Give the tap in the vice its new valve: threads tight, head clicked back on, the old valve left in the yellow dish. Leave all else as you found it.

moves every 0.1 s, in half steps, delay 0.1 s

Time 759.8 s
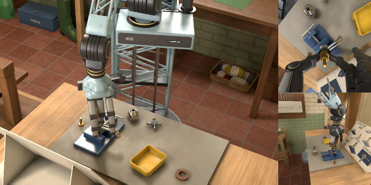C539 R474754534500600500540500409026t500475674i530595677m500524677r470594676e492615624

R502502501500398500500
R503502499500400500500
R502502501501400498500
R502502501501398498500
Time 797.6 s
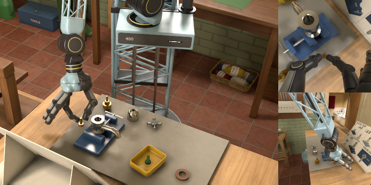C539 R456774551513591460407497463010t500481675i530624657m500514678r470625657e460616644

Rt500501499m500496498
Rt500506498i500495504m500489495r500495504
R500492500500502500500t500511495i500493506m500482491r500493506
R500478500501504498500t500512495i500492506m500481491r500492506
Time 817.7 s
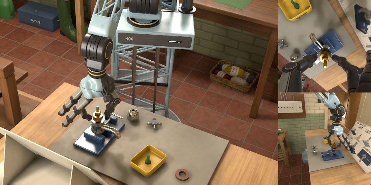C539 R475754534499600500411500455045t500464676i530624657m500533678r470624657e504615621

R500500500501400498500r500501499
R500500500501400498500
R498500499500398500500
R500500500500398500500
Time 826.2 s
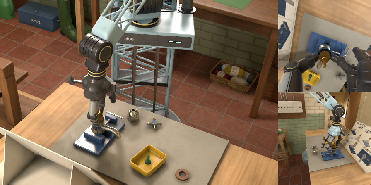C539 R474755534500600500510500599039t500468675i530599674m500530678r470600674e532623612

R500498500500396500500t500498501i500516490r500519488
R500498500498396499500i500514490r500513491
R500500500498396499500i500511491r500508494
R500498500500396500500i500507494r500504497
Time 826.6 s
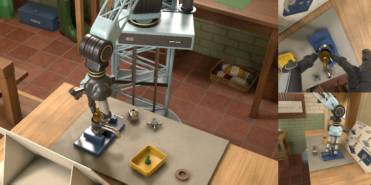C539 R474755534500600500441500581045t500465676i530620661m500533678r470622659e523620615

R500500500500396500500
R500498500500398500500r500501499
R499498502500398500500
R499500502500398500500
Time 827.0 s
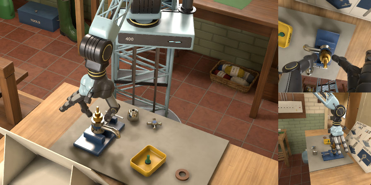C539 R474755534500600500402500522045t500465676i530624657m500533678r470623658e515617617

R500500500500398500500
R498500499498400499500r500502498
R500498500498400499500
R499500502500402500500
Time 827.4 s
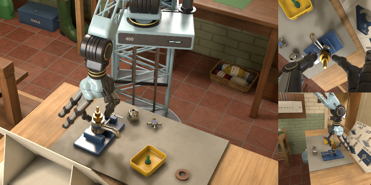C539 R474755534500600500412500452045t500465676i530624657m500533678r470623658e507616620

R500500500500402500500
R500500500500402500500
R500498500500402500500
R499498502500402500500
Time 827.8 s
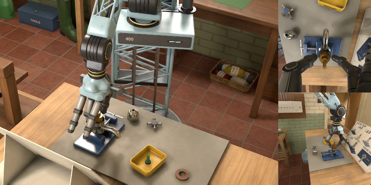C539 R474755534500600500463500407045t500465676i530624657m500533678r470623659e500615622

R499500502500402500500
R499500502500400500500
R500500500502400501500
R500500500502402501500
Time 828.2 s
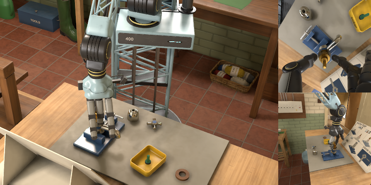C539 R474755534500600500531500405045t500465676i530624657m500533678r470623659e493615624

R500500500500402500500
R498500499500402500500
R500498500500402500500
R500500500500402500500
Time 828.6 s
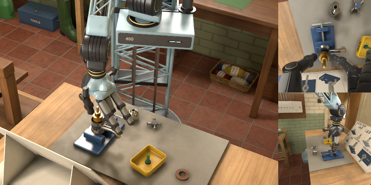C539 R474755534499600500585500447045t500465676i530624657m500533678r470623659e486615625

R500500500500402500500
R497500501500402500500
R500498500500400500500
R500498500500398500500
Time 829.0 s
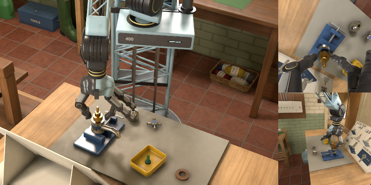C539 R474755534500600500599501513045t500465676i530624657m500533678r470623659e479617627

R500500500500396500500
R500502500500396500500
R500500500500402500500e448516507
R500498500500416500500
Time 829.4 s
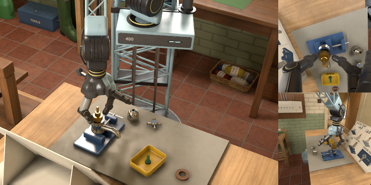C539 R475755534500600500559500581045t500465676i530624657m500533678r470623659e468619629

R500500500501438498500
R500500500500466500500
hold
R500500500500500500500
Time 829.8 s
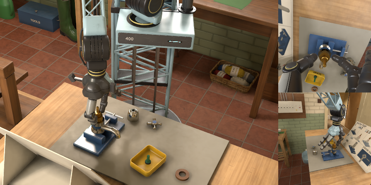C539 R474755534500600500532500595045t500465676i530624657m500533678r470623659e464621630

hold
R500500500t500501500r500502498
Rt500504500m500496500
R500498500500502500500t500508500m500493500
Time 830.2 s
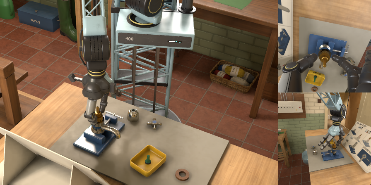C539 R474755534500600500533500594044t500466676i530624657m500533678r470622659e464621630

Rt500510500m500490500
R498500499500502500500t500505500m500495500
Rt500505500m500499500
Rt500508497i500498501m500487496r500502498
R500500500500518500500t500521492i500494505m500468487r500498501
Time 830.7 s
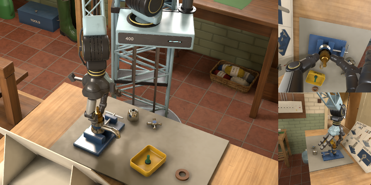C539 R474755534500600500534500594032t500472676i530624657m500527678r470622660e464621630

R500502500500542500500t500531485i500493506m500454475r500495504
R500500500500570500500t500529487i500492506m500456477r500493506
R500500500500588500500t500529487i500492506r500494504
R499500502500598500500i500492506m500457478r500495503
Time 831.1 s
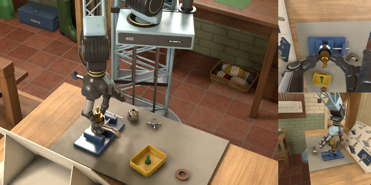C539 R474755534500600500557500582027t500474675i530617663m500525677r470614666e467620629

R501500503500600500500i500492505r500496503
R501500503500602500500t500528488i500492505r500493504
R502498501500602500500i500492505
R502498501500600500500i500492505m500458479r500497502
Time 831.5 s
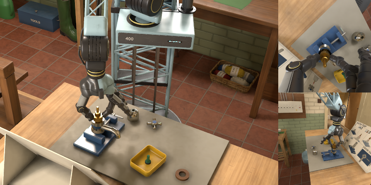C539 R474755534500600500597500526027t500474675i530607670m500525677r470609670e475617628

R502500501500600500500i500492504r500496502
R502498501500600500500r500496502
R504498502502600501500i500496502r500497501
R504498502502600501500i500496501r500497501
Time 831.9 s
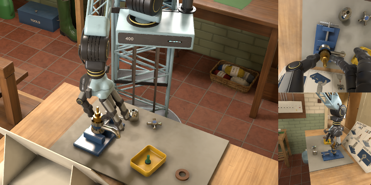C539 R474755534500600500590499457027t500474675i530598675m500525677r470602674e483616626

R504498500500600500500i500497501r500496501
R503498499500600500500
R503498499500602500500r500496502
R503500499500602500500
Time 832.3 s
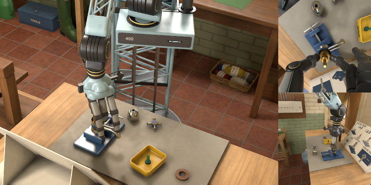C539 R474755534500600500541500409027t500474675i530594676m500525677r470597675e490615624

R504498500500600500500
R503498499500600500500
R503498497500600500500
R503498497500600500500
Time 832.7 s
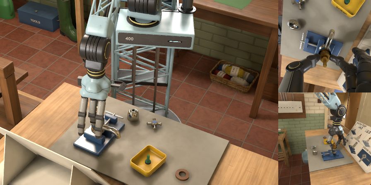C539 R474755534500600500472500404027t500474675i530594676m500525677r470595676e497615623

R503498497500600500500
R503498497500600500500
R502498496500600500500
R501498498500602500500
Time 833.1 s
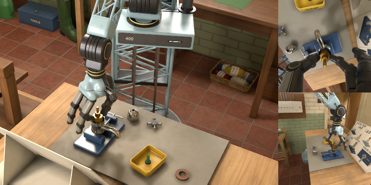C539 R474755534500600500412500453027t500474675i530594676m500525677r470595676e507615620

R501498498500602500500
R501498498500600500500
R502498496500600500500
R501500498500600500500e531508490
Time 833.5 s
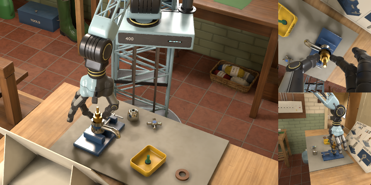C539 R474755534500600500401500513027t500474675i530594676m500525677r470595676e512616618

R501500498500602500500
R499498497500602500500
R499500497500600500500
R499500497500598500500
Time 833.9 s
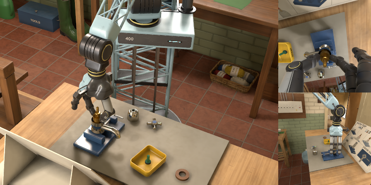C539 R474755534500600500433500574027t500474675i530594676m500525677r470595676e519618616

R500500500498594499500
R498500499500586500500
R496498498500578500500
R496500500500570500500
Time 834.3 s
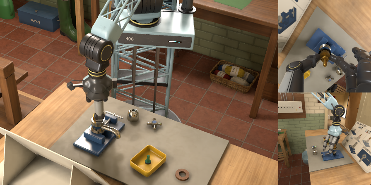C539 R475755534500600500492500600026t500475675i530594676m500524677r470595676e527621614

R497500501500564500500t500526489m500460480
R500500500500554500500
R500500500500546500500t500525489m500461481e528514491
R499500502500530500500
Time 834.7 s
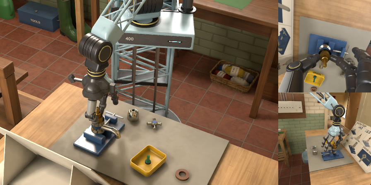C539 R474755534500600500535500594027t500475675i530594676m500525677r470595676e532624611

R497500503
R496500505500504500500
hold
hold
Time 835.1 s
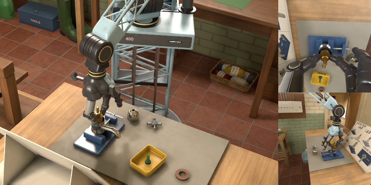C539 R475755533500600500547500588026t500475675i530594676m500524677r470595676e535625611

Rt500515495m500476491
R496500505500498500500t500503499m500495499
Rt500499500m500501500
hold
Rt500500499
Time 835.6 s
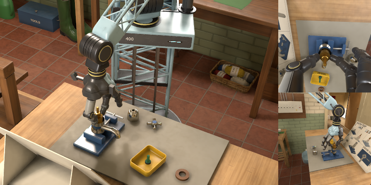C539 R475755534501600500546500589029t500473676i530594676m500525678r470595676e535625611

R497498501500498500500t500500499m500500499
R499482502500486500500t500497500m500503500
R500462500500472500500t500492500i500513493m500508500r500513493
R500436500500444500500t500487500i500520489m500513500r500519489
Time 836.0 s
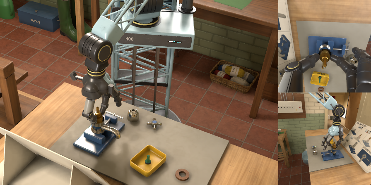C539 R474753534500600500542500591034t500471675i530595676m500528677r470595676e534623613

R499424502499418502500t500487500m500513500r500523485
R506420507500402500500t500487500i500515490m500512500r500517488
R514426513500398500500i500512491r500511491
R529442524502396501500i500510492r500507495
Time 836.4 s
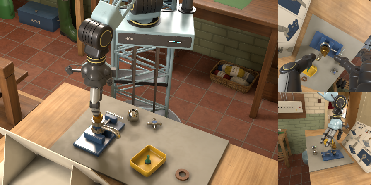C539 R475740534500600500495500600060t500458675i530614665m500541678r470617663e529616621

R541460536502396501500r500504497
R550482545500396500500
R551498547500398500500
R549510546500398500500r500501498
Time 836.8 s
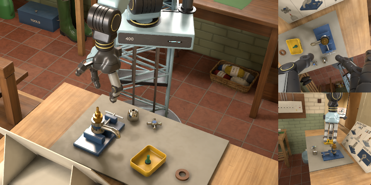C539 R482732541500600500429500571069t500453675i530624658m500545678r470624658e523608634

R549514546502398501500
R550518545500396500500r500504497
R550520545501396498500r500503497
R548526544501396498500r500504496
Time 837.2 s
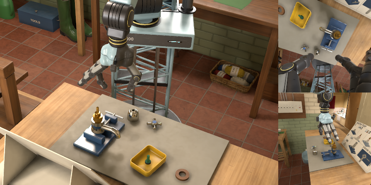C539 R492734550499600499400499506069t500453675i530624657m500545678r470621660e520603644

R545534540502398501500
R539544535500400500500r500501499
R534552531500402500500
R526562525500402500500
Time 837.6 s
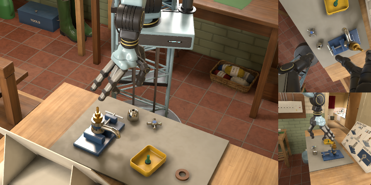C539 R501741558500600500421500439069t500453675i530624657m500545678r470625657e518601648

R521566521500404500500
R514572513500408500500
R507576508500410500500
R503570503500430500500
